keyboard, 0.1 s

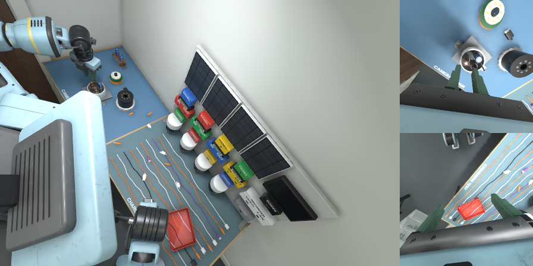R 45 690 14, 0 100 0, -2 0 100, 110. L -275 813 654, 0 100 1, 93 0 -38, 26. Base. Camera 940, 28 84 45, 95 -32 0

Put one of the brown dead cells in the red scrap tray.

L> f8
